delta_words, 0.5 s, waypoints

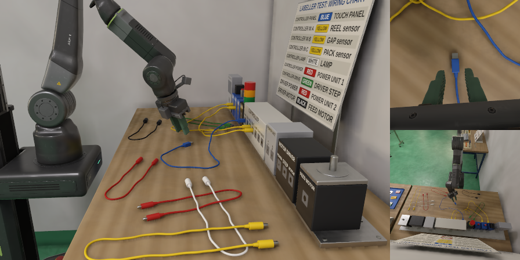R -46 325 1034, 30 91 29, 70 0 -72, 30. Base. Camera 1242, 0 30 95, 100 1 0

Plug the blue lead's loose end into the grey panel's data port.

R left 6 down 8 near 3 ccw 2 B500500500
